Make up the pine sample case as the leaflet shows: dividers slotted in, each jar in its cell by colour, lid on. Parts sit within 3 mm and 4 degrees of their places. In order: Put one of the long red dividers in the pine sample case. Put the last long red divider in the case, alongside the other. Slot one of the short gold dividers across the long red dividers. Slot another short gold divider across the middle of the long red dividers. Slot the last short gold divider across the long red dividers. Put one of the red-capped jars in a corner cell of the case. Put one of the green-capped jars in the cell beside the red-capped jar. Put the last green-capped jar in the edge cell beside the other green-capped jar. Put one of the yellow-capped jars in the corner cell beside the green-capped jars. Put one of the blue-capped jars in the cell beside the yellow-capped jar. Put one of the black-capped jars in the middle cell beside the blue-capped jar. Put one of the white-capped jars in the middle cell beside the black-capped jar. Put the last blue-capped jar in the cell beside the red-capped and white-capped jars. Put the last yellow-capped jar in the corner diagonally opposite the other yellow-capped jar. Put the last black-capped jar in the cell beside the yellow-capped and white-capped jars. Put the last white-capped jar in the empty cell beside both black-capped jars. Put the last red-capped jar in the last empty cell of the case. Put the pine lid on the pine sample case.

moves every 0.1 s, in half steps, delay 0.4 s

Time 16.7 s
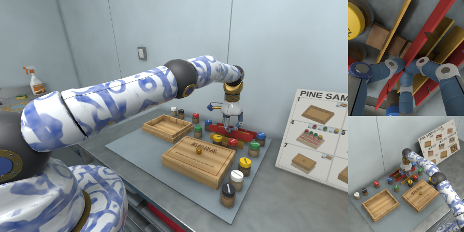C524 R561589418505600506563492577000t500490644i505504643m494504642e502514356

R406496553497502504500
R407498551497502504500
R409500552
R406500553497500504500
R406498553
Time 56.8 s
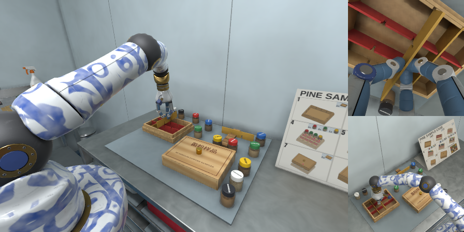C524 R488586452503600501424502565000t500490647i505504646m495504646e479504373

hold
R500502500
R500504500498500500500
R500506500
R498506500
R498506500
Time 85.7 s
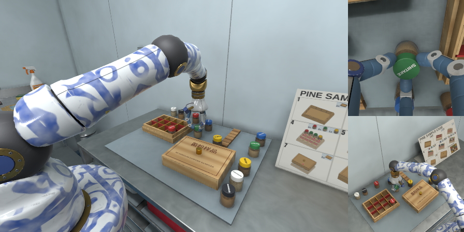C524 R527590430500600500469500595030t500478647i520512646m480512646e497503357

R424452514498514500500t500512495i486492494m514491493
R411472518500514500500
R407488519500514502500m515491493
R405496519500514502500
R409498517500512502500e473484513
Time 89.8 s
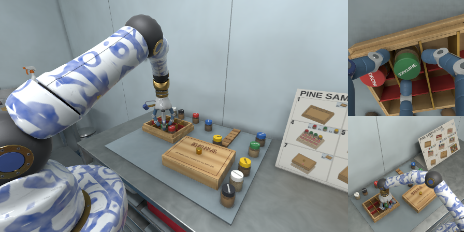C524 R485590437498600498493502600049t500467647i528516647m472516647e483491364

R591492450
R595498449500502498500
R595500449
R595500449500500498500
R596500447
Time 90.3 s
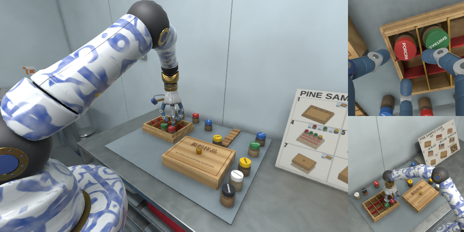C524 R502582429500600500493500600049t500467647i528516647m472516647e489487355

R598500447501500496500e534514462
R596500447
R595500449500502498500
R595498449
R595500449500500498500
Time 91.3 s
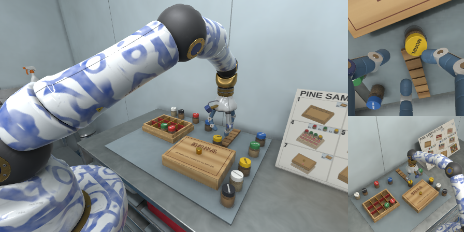C524 R554582401502600502494498600049t500467647i528516647m472516647e506495337

R557518470502500498500
R527526485
R509518496
hold
hold
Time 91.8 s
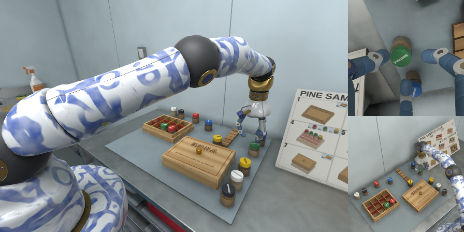C524 R576585389503600503494497600049t500467647i528516647m472516647e511508336

hold
R497512504
R493524507
R495528507
R498524502
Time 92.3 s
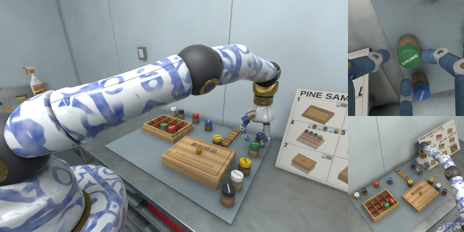C524 R578587388504600503494497600049t500467647i528516647m472516647e512510336

hold
R500502500
hold
R500500500
Rt500504500i497498500m503498500
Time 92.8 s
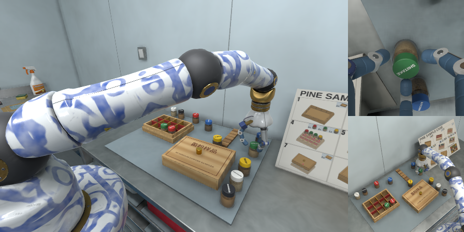C524 R577593389504600503494497600049t500467647i528516647m472516647e512512337

Rt500506500i495497500m505497500
Rt500506500
Rt500506500i495497500m505497500
Rt500506500i495497500m505497500
Rt500506500i495497500m505497500
Rt500501499i498499499m501499499
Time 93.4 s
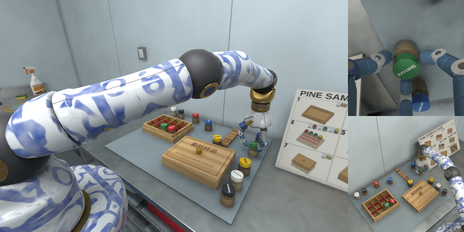C524 R577593389504600503494497600039t500473647i524514647m476514647e512512337

Rt500505498i494497497m507496497
Rt500509496i489494495m512493494
Rt500511496i488493494m514492494
R500496500t500508497i490494496m511494496
R500482500
R498462500e499484494
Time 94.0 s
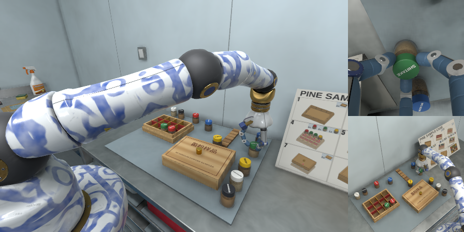C524 R577593389504600503494497600031t500477647i520512647m479512647e512512337

R491442502e496470491
R482428507t500509496i489494495m511493495e489456494
R457432524t500510496i488493494m512492494e480444496
R432446538498500500500t500511495i486493493m513491493e476438497
R418466545i486492493m514491493
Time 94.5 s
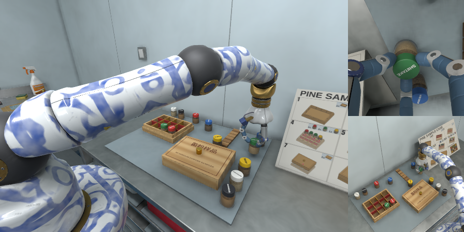C524 R576585389504600503495497600030t500477647i520511647m480512647e512508336

R413484551
R411496552
R409500552
R409500552
R409498552
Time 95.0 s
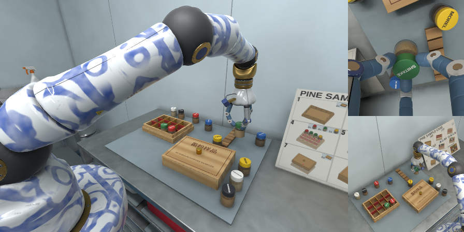C524 R558573399505600502495498600030t500477646i520511646m480512647e505492336

R409498552500498502500
R409500550e475488526
R411500550e477492526
R411498550
R411498552
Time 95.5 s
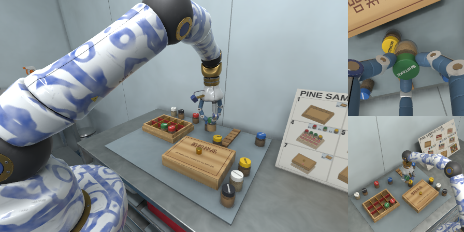C524 R533573413505600502494498600030t500477646i520511646m480512647e497484342

R409500552
R409500550502498500500
R409498550
R411498552
R411498552500500502500
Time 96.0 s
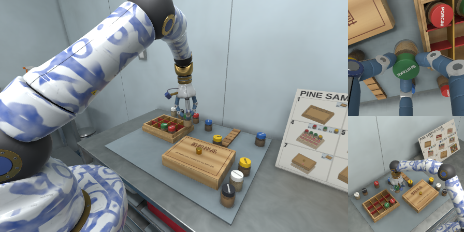C524 R509573428504600502494498600030t500477646i520511646m480512647e488482351

R414498547e468516539
R425500543
R445506530
R466512518
R486510510
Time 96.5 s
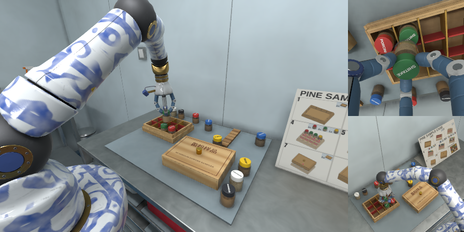C524 R484573441504600502493499600030t500477646i520511646m480512647e478484362

R497502504
hold
hold
R500514498
R500530498500498502500
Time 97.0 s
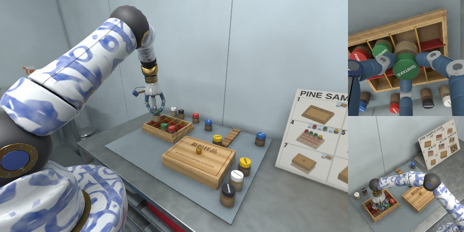C524 R476575446504600502493498600030t500477646i520511646m480512647e474487367

R500540498
R500544500
R500546500
R500542500
R500532500
R500522500
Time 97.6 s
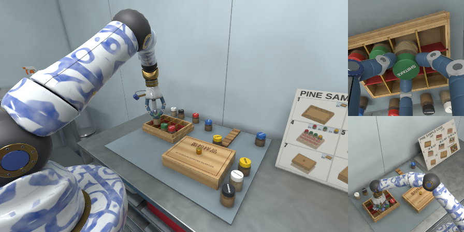C524 R476582446503600502492499600030t500477646i520511646m480512647e475490369

R502512498
hold
hold
hold
R500502500t500506498i493496497m507495497
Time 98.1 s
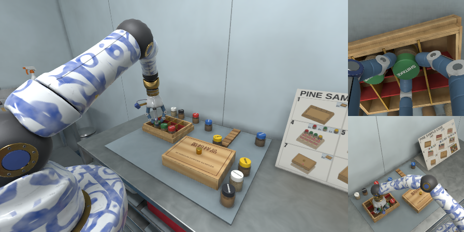C524 R476591446503600502492499600030t500477646i520511646m480512647e476494370

Rt500501500i499500500m501500500
Rt500499500i501500500m499500500
Rt500498500i501501500m499501500
Rt500498500i502501500m498501500
Rt500497500i502501500m498501500
Rt500493500i506504500m494504500
hold
Rm496502500
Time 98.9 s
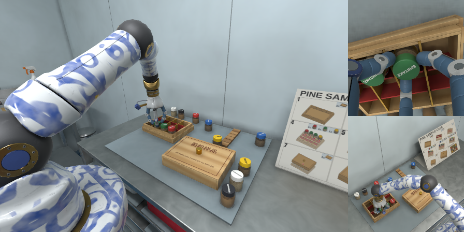C524 R476592446503600502492498600035t500475647i522512647m478513647e476494370

hold
hold
hold
R500490500
R500472498
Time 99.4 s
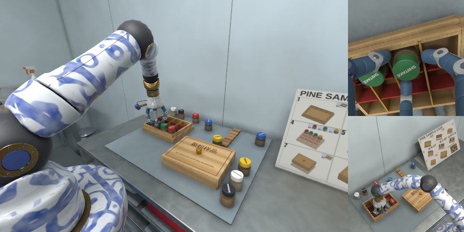C524 R476592446503600502492498600048t500468647i528516647m472516647e476494370

R516460489
R542458473e524476468
R567468460500502502500
R583484449
R590496444498500502500
R592500444
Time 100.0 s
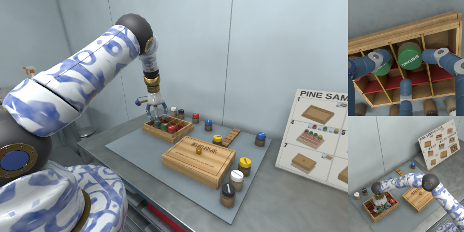C524 R480584443503600502493498600048t500468647i528516647m472516647e478489366

R594500445
R592500442498502500500e541502457
R592500444498502502500
R594500445
R592500444
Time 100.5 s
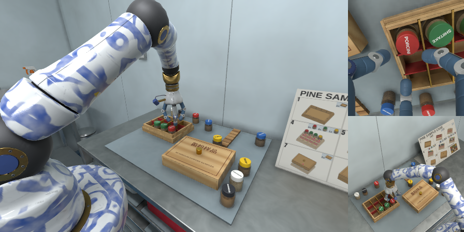C524 R504582429502600502493498600048t500468647i528516647m472516647e489486354

R592498444498502500500
R590502446
R585506449
R567512460
R537522477500500500500
